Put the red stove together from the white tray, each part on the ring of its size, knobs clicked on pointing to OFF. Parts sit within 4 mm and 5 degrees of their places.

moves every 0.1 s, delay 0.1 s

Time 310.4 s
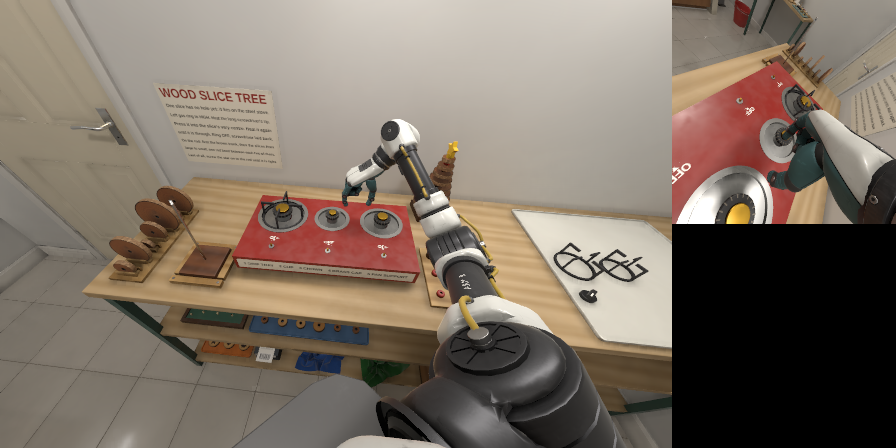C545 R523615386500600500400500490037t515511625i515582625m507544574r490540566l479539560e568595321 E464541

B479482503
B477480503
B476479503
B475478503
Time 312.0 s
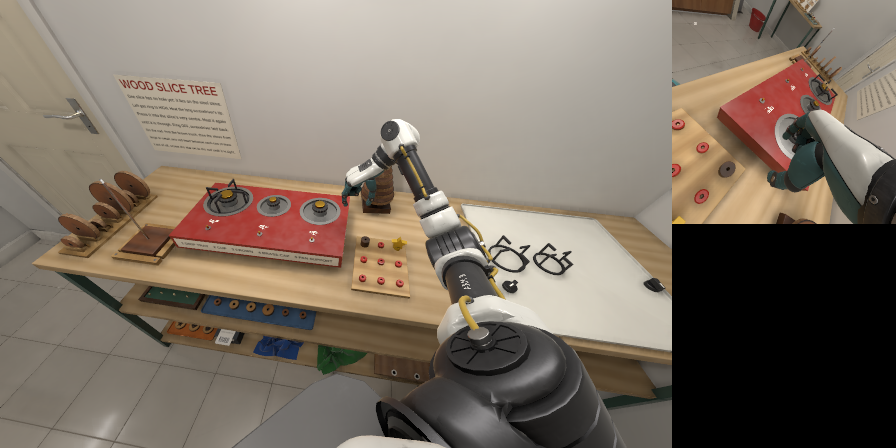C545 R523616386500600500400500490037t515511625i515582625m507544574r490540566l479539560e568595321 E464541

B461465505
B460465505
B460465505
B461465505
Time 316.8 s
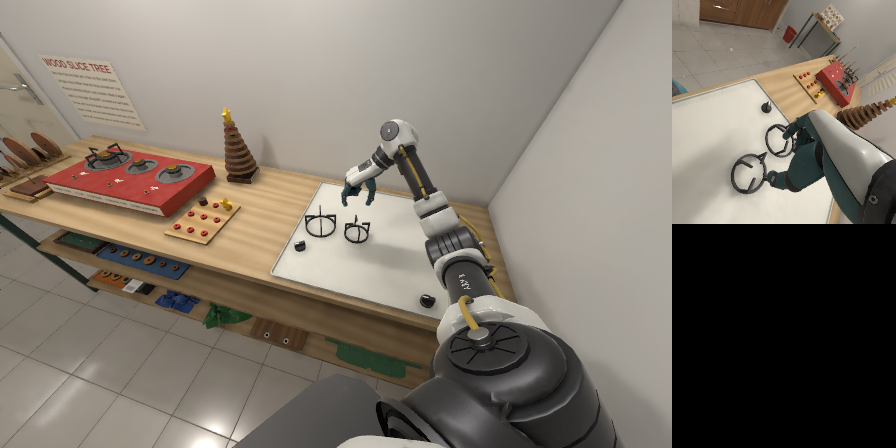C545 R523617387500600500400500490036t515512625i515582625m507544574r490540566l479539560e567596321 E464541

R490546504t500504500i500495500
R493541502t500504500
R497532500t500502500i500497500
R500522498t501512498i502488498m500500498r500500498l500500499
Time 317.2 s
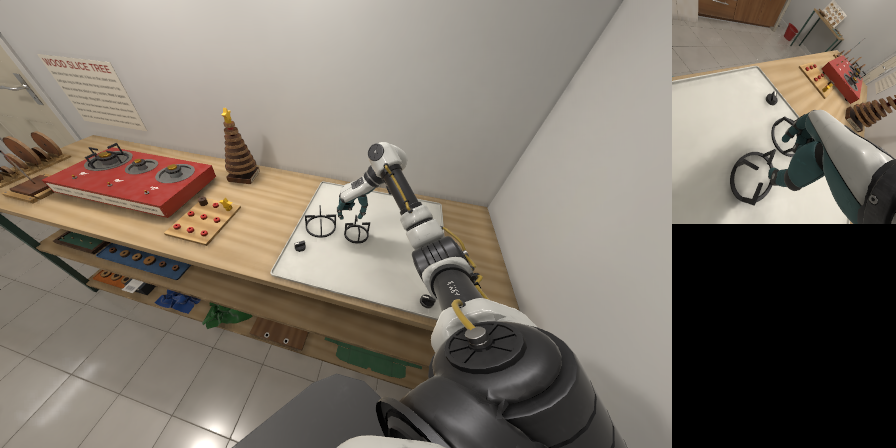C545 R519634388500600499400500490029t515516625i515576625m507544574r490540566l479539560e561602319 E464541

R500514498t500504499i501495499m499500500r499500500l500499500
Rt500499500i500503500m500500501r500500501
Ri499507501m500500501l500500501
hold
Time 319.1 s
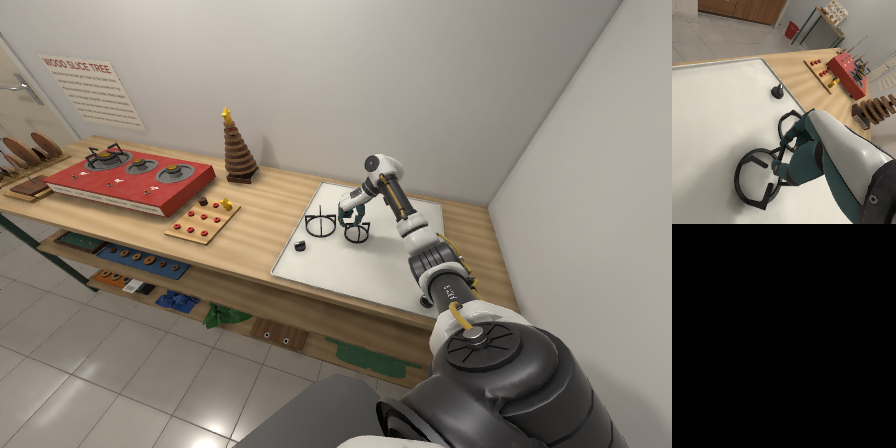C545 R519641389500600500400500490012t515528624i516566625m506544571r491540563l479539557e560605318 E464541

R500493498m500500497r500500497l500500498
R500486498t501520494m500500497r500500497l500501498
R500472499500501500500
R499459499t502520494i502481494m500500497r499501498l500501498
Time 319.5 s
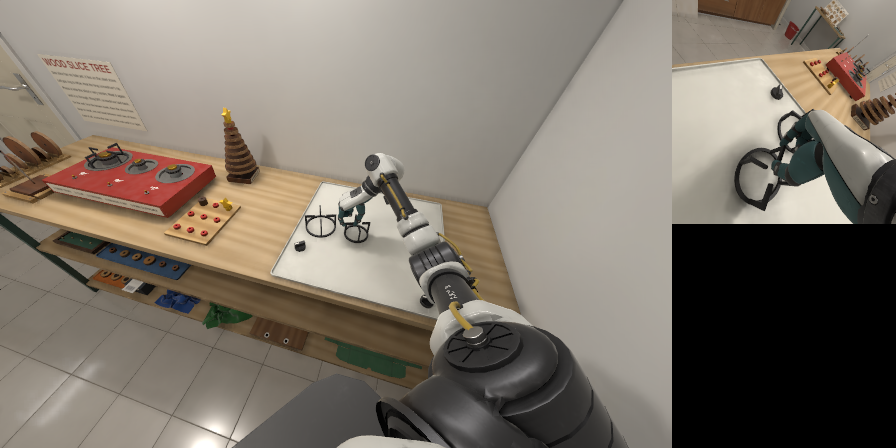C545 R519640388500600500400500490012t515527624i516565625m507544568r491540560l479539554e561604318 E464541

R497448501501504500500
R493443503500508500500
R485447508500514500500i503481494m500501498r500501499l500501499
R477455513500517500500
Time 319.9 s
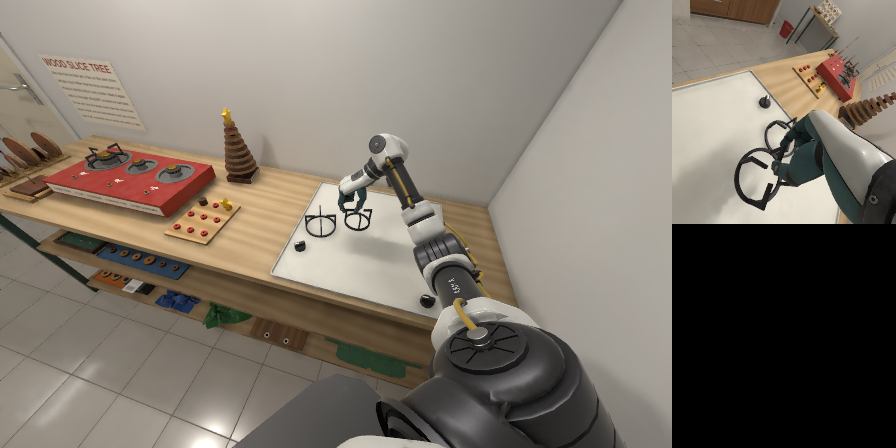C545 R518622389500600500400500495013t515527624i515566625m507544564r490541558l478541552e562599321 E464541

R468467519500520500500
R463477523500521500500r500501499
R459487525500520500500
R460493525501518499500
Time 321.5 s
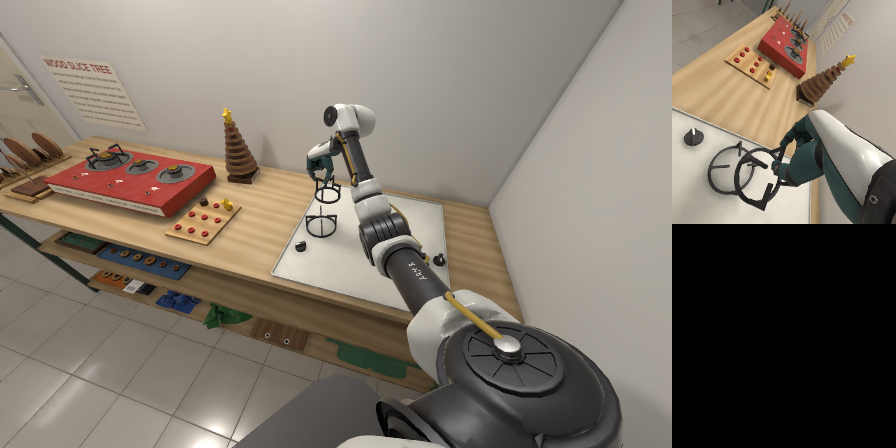C545 R493608406500600500408500540013t515527624i515566625m507545563r490542556l478542551e531593328 E464541

B518511502
B521513503
B524514504
B527516504
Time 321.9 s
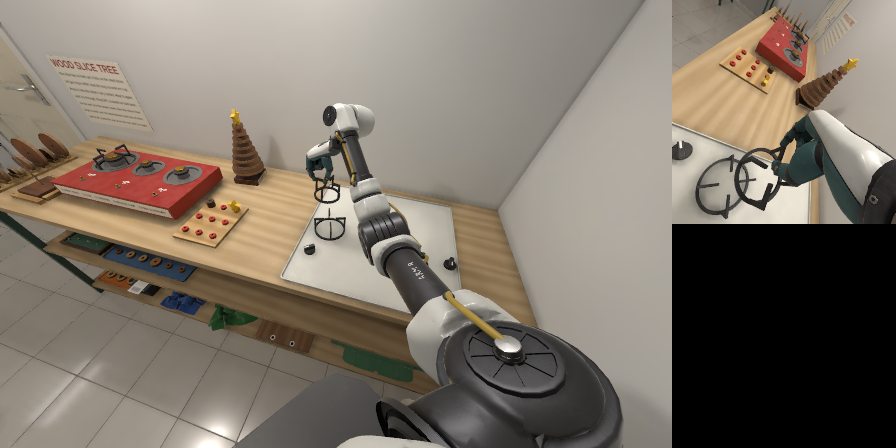C545 R493608406500600500408500540013t515527624i515566625m507545563r490542556l478542551e531592328 E464541

B530518504
B533520505
B536521505
B539523505
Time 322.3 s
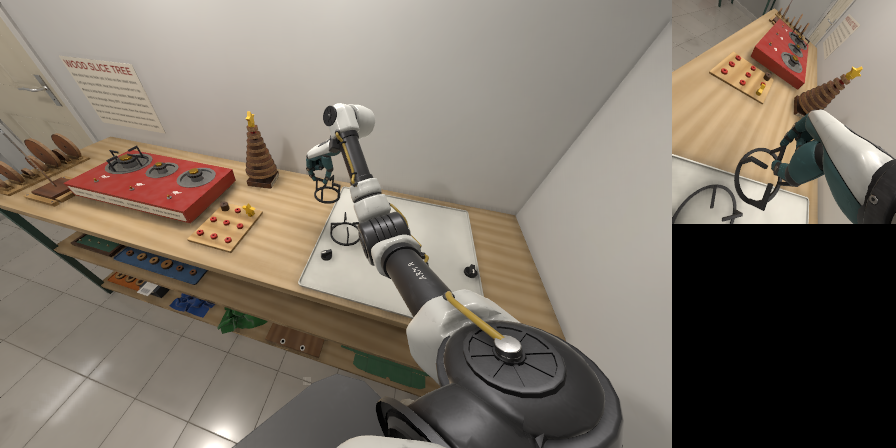C545 R493608406500600500408500540013t515527624i515566625m507545563r490542556l478542551e531592328 E464541

B541524506
B543526507
B545527507
B547528506
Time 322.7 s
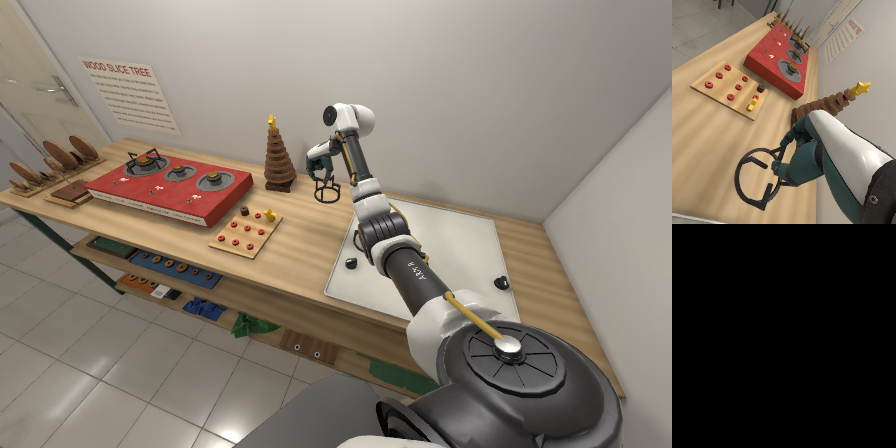C545 R493608406500600500408500540013t515527624i515566625m507545563r490542556l478542551e531592328 E464541

B548529507
B550530507
B552531508
B552531507
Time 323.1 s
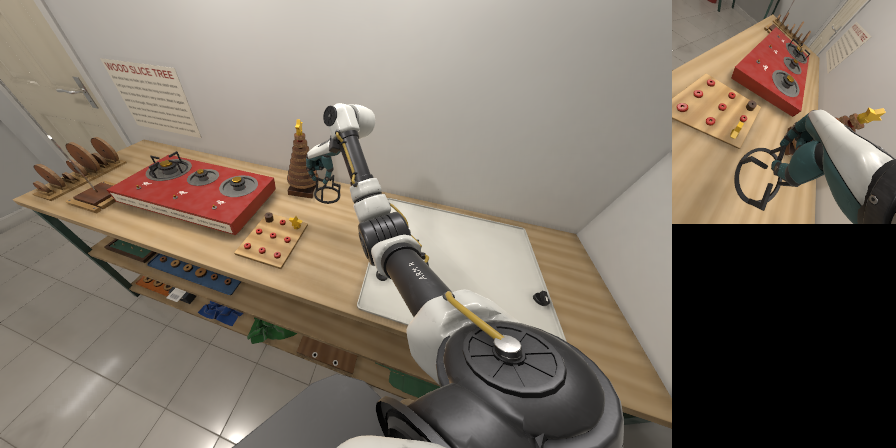C545 R493608406500600500408500540013t515527624i515566625m507545563r490542556l478542551e531593328 E464541

B552531508
B552531507
B553531508
B553531507
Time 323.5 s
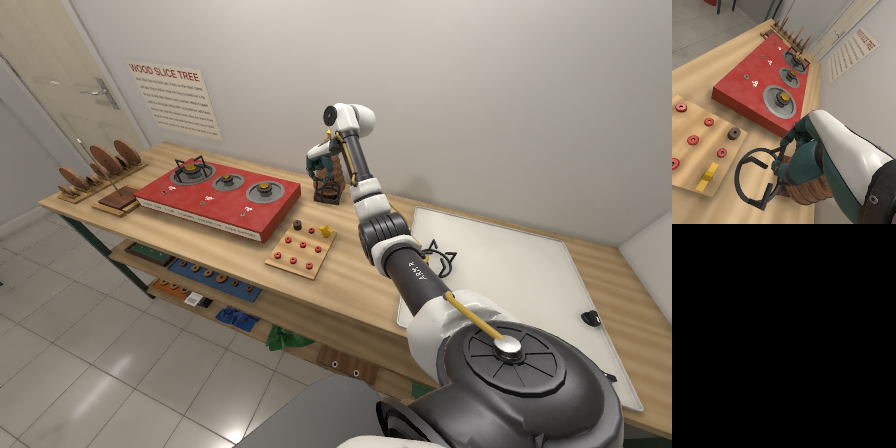C545 R493608406500600500408500540013t515527624i515566625m507545563r490542556l478542551e532593328 E464541

B553531508
B551531507
B550531508
B548529507
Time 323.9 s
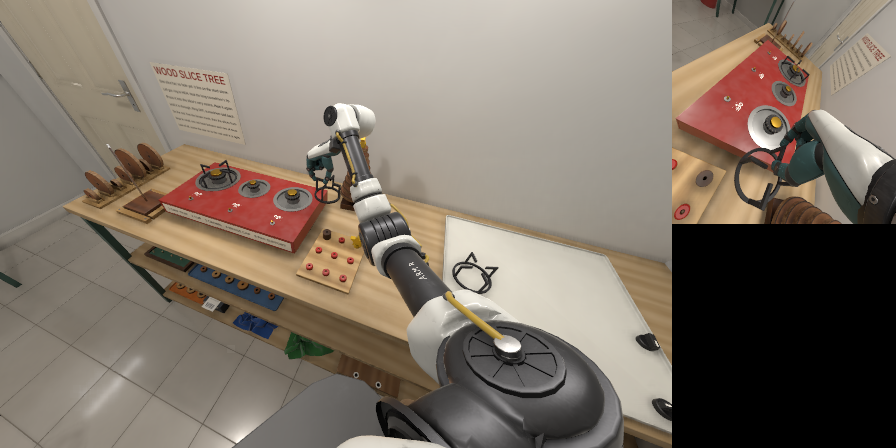C545 R493608405500600500408500540013t515527624i515566625m507545563r490542556l478542551e532593328 E464541

B548528507
B546527506
B544526506
B542525506
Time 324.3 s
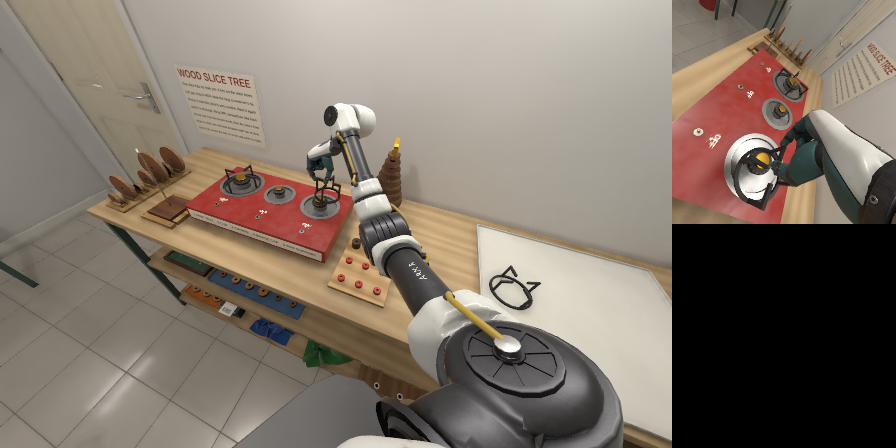C545 R493608406500600500408500540013t515527624i515566625m507545563r490542556l478542551e532593328 E464541

B540524506
B537522506
B534521505
B532519504
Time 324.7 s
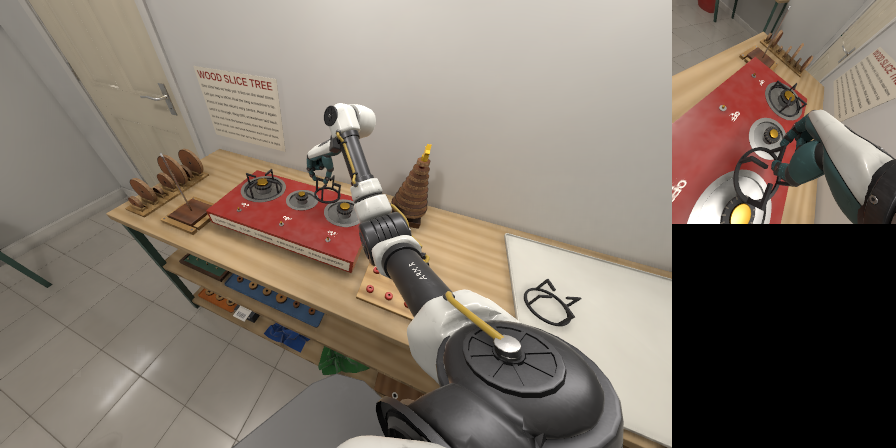C545 R493608405500600500408500540013t515527624i515566625m507545563r490542556l478542551e532593327 E464541

B529517504
B526515504
B523513503
B519511503
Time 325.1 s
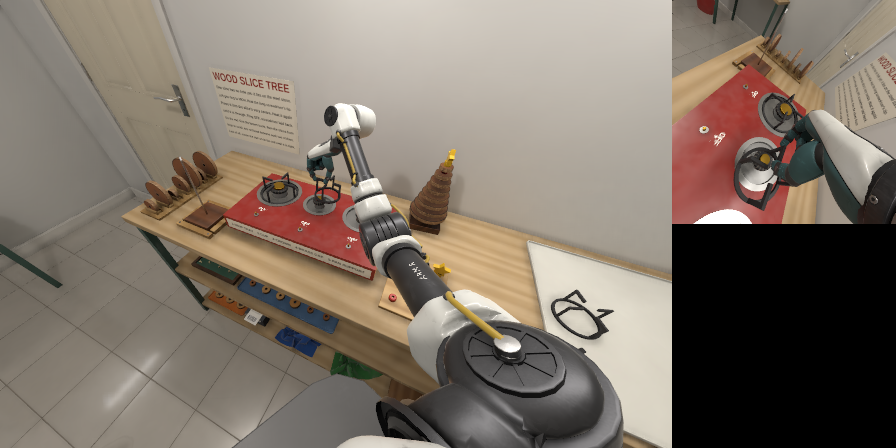C545 R493608405500600500408500540013t515527624i515566625m507545563r490542556l478542551e532593327 E464541

B515509502
B512508502
B509505501
B505503501
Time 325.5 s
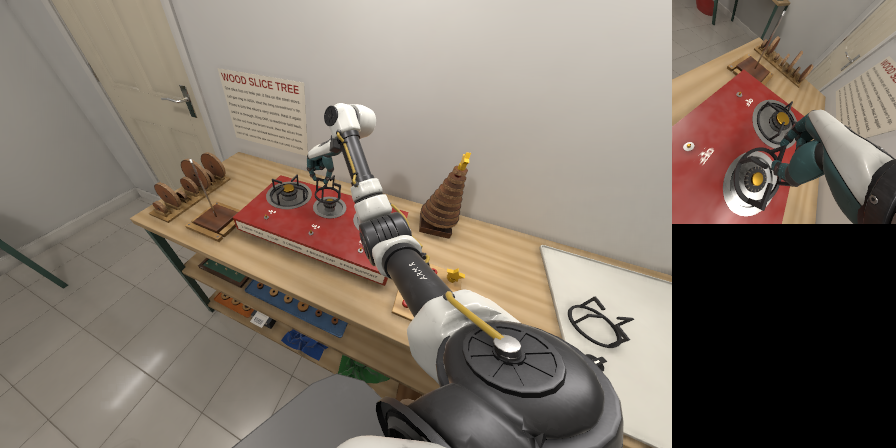C545 R493608405500600500408500540013t515527624i515566625m507545563r490542556l478542551e532593327 E464541

hold
hold
hold
hold
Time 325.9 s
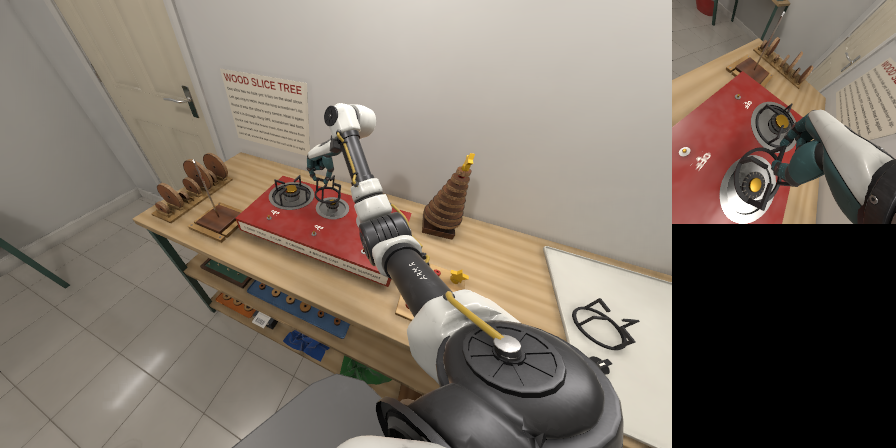C545 R493608405500600500408500540013t515527624i515566625m507545563r490542556l478542551e532593328 E464541

hold
R501504500500500499500
R503509500
R505516501499499498500
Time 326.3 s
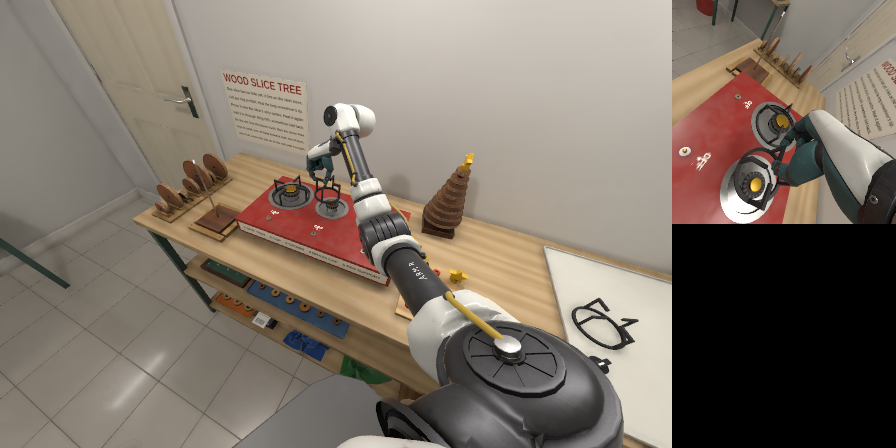C545 R493608406500600500408500540013t515527624i515566625m507545563r490542556l478542551e532593328 E464541

R505518501
R504520501
R504519501500499498500
R504516501
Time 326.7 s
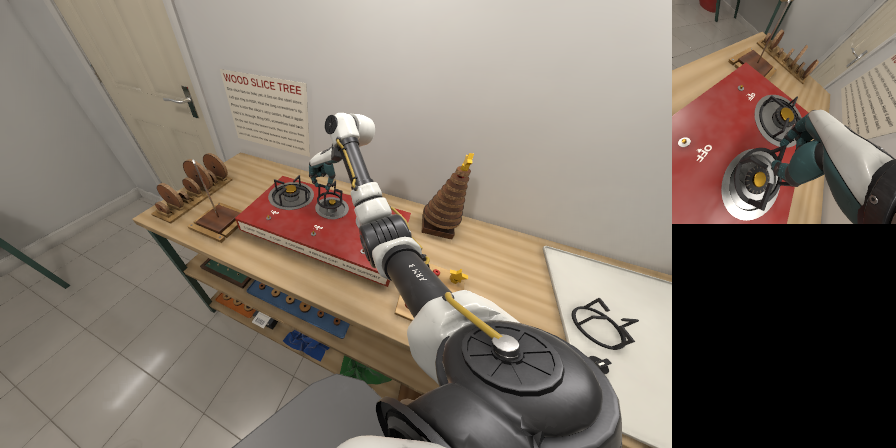C545 R495615407502600499408502539013t515527624i515566625m507545563r490542556l478542551e532594327 E464541

R504511501500499498500
hold
R501500499
hold
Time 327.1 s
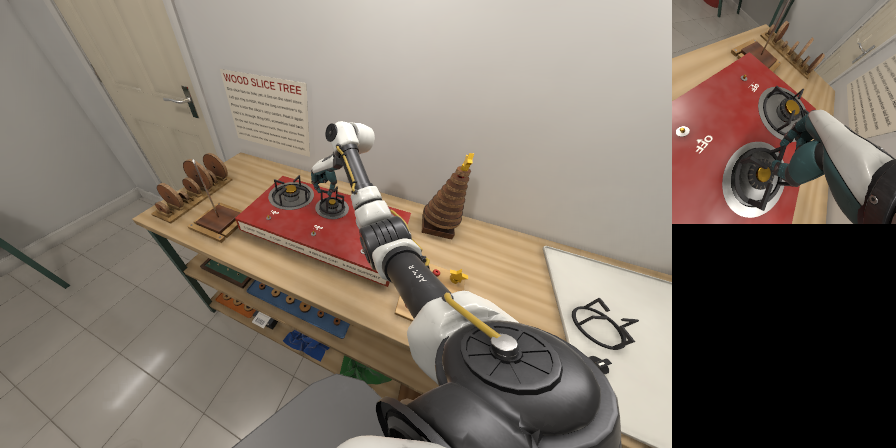C545 R497622408504600499408504538013t515527624i515566625m507545563r490542556l478542551e532595327 E464541

hold
hold
hold
R499497498
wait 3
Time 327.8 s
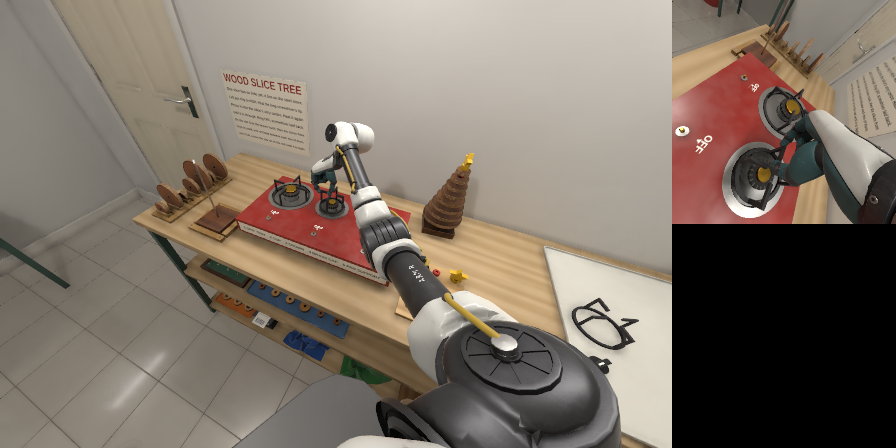C545 R496622408504600499408504538013t515527624i515566625m507545563r490542556l478542551e532595327 E464541

R500501498500501500500
R500505498
R501507498
R500506498
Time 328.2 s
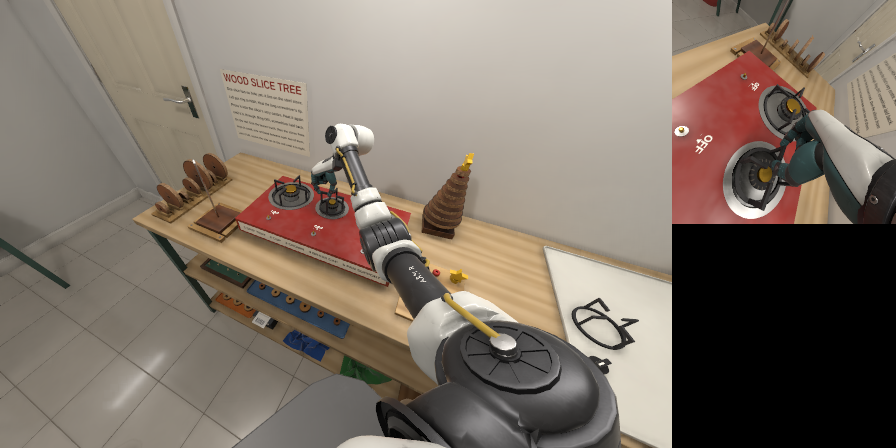C545 R496623408504600499408504539013t515527624i515566625m507545563r490542556l478542551e532595326 E464541

R500504498
R500503497
hold
hold
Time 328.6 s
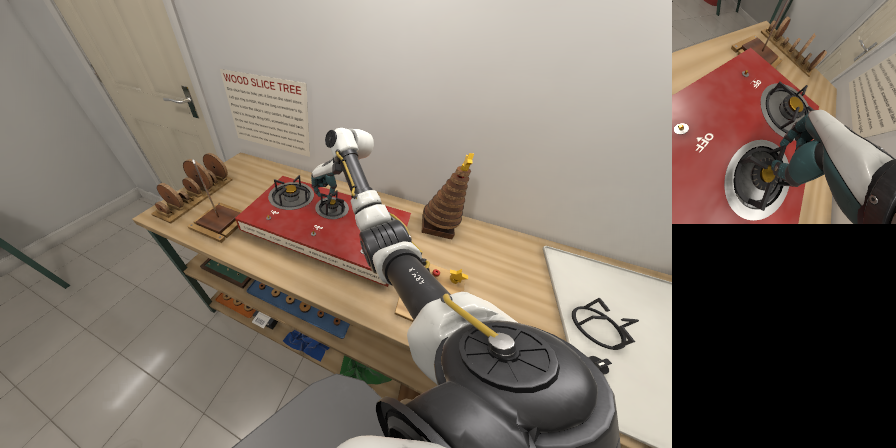C545 R496626407504600499408504539013t515527624i515566625m507545563r490542556l478542551e533596326 E464541

hold
Rt500516496i502486496r500501500
Rt500505499i501495499
Rt500499500i500501500r500499500
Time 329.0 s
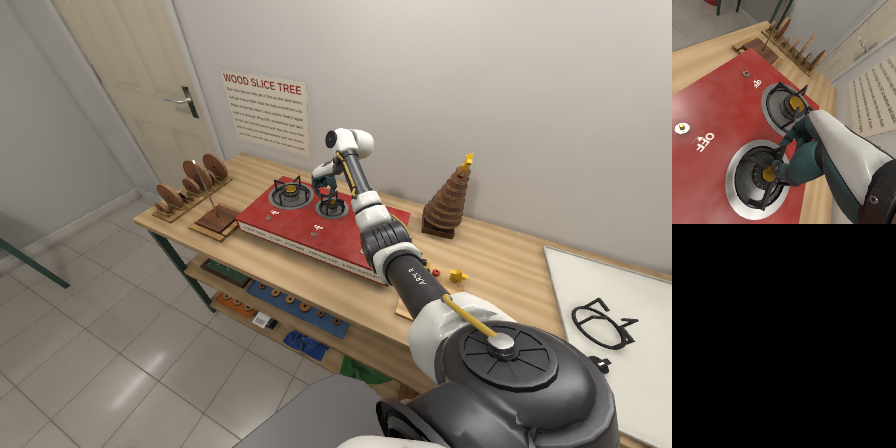C545 R497626407504600499408504539013t515527624i515566625m507545563r490542556l478542551e533597326 E464541

Rt500497500i500503500r500499500
Rt500495500i500505500
Rt500492500i500508500m500499505r500500503l500499501
Rt500495500i500506500m500499506r500499504l501498505
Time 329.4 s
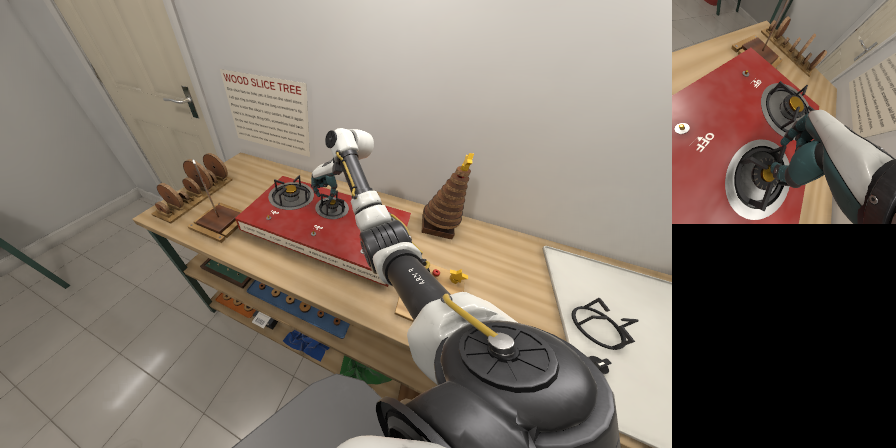C545 R497626407504600499408504539020t515523624i515570625m507545563r490542556l478541551e533597326 E464541

Rm500500506r500499507l500499504
R499496499m500500506
R499486499500501500500m500500505r500500504l500500502
R501476498500503500500m500500504
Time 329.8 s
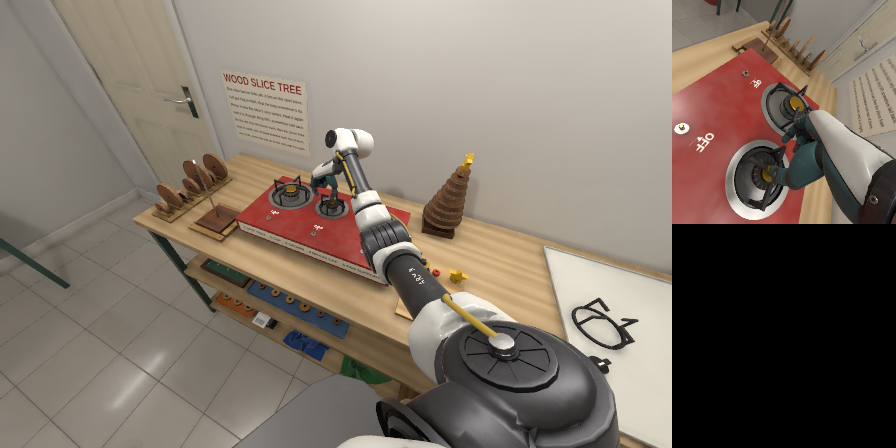C545 R496625408504600499408504539026t514519624i515575625m507544571r490540563l478540556e533597326 E464541

R509471495501509500500r500500502l500500502
R517474492501515501500l500500502
R523483490501519501500
R525491490501521501500l501499502
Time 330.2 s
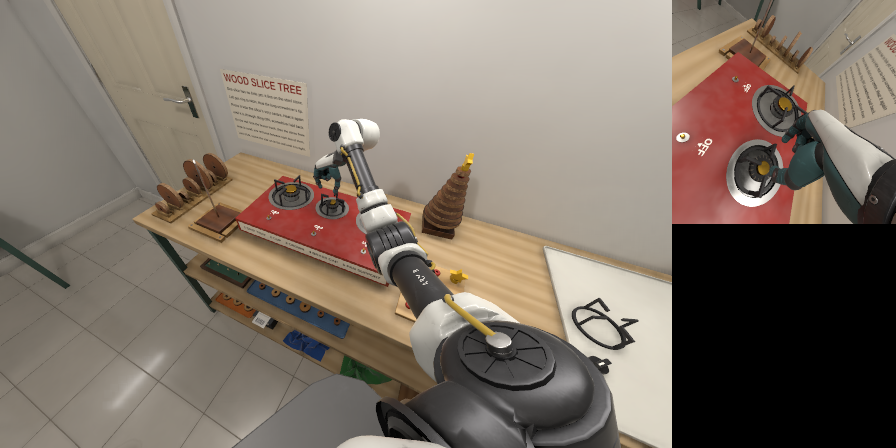C545 R501616406503600499414503551026t514519624i515575625m507544574r490540566l478540558e536597326 E464541

R526497489501521501500
R526499489501521501500
R528499488500520501500
R528499488500518501500
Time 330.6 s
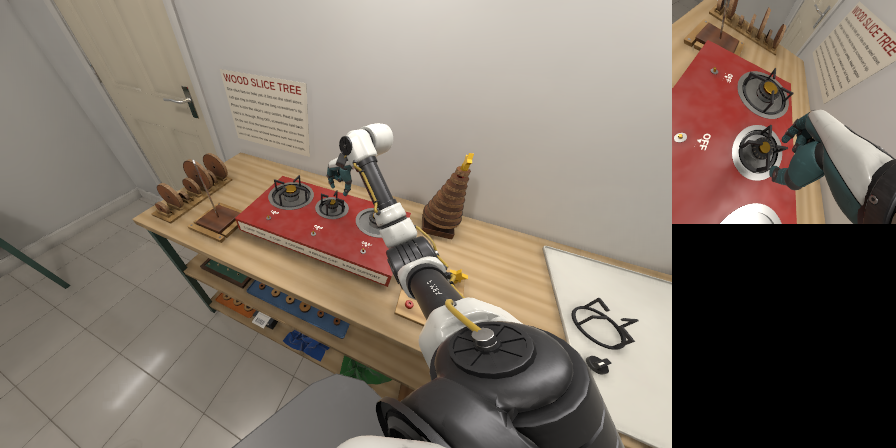C545 R510615403501600500431501572026t514519624i515575625m507544574r490540566l479539560e548604321 E464541

R520498491500511501500
hold
R500498498500501500500
hold
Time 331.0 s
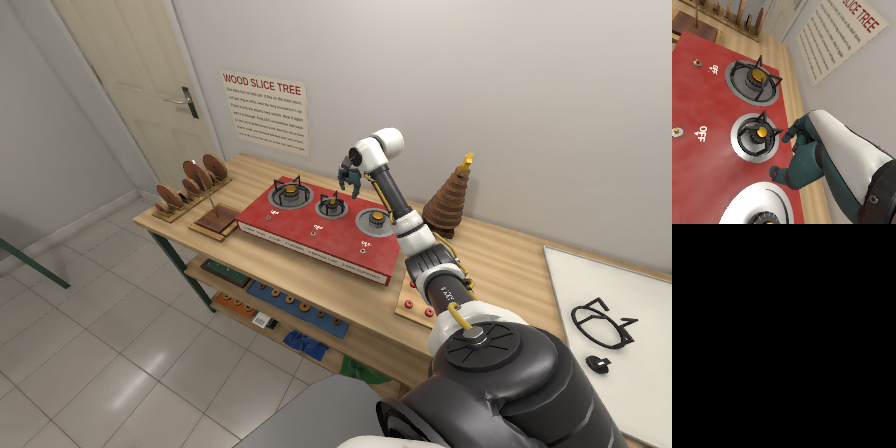C545 R516615400500600500441500581026t514519624i515575625m507544574r490540566l479539560e559606318 E464541

hold
R500498499
B498499498
B494497491
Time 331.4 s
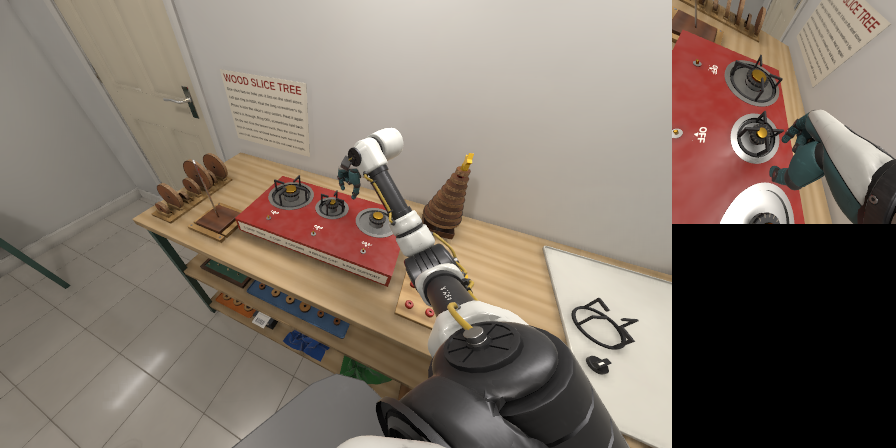C545 R516615400500600500441500581026t514519624i515575625m507544574r490540566l479539560e558606318 E464541

B487493480
B479489468
B472486458
B466483450
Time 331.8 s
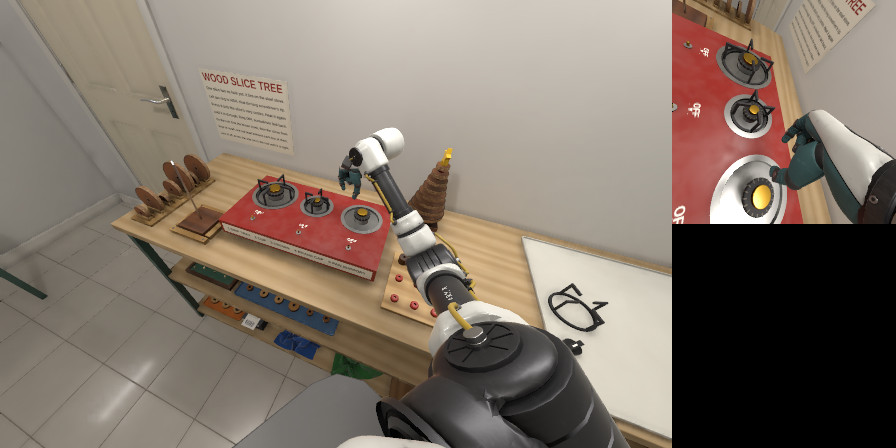C545 R517615400501600500441501581026t514519624i515575625m507544574r490540566l479539560e558606318 E465541

B460481442
B457480437
B454479432
B451477427
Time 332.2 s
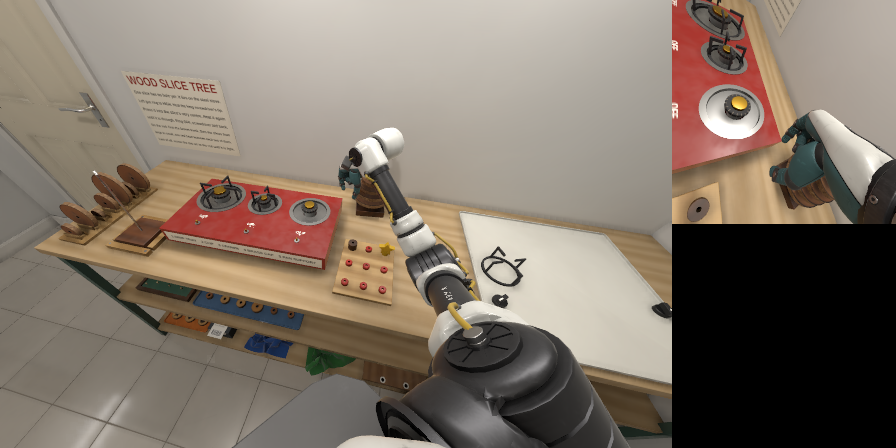C545 R517615400500600500441500581026t514519624i515575625m507544574r490540566l479539560e554606319 E464541

B450477427
B451477428
R499498498 B452478430
B455479433
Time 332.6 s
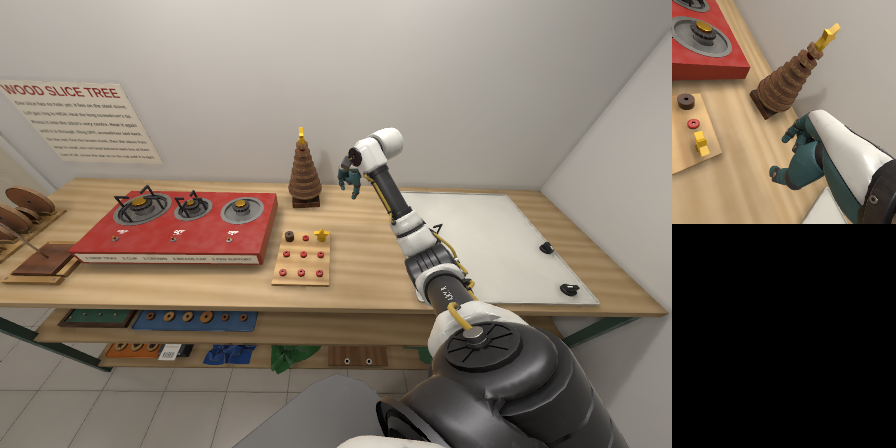C545 R516615400500600500441500581026t514519624i515575625m507544574r490540566l479539560e553606320 E464541

B459481439
B463483445
B470485454
B476488464
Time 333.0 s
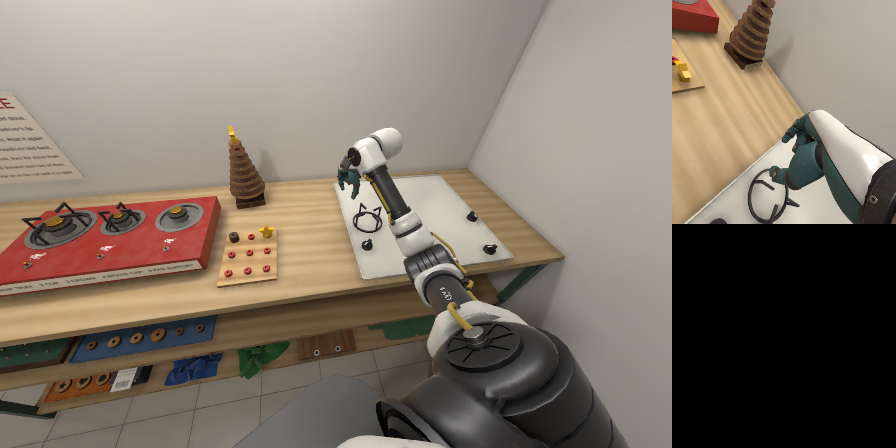C545 R516615400500600500441500581026t514519624i515575625m507544574r490540566l479539560e554606319 E464541

B483491474
B490495485
hold
hold
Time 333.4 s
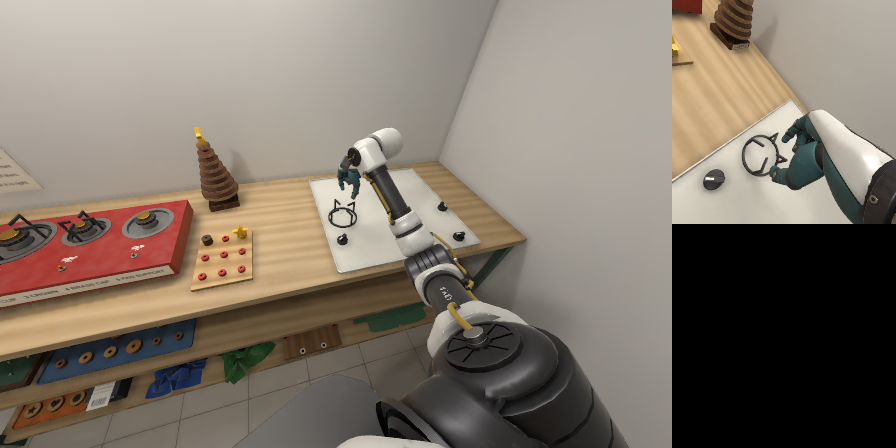C545 R516615401500600500441500581026t514519624i515575625m507544574r490540566l479539560e557606318 E464541

hold
hold
hold
hold
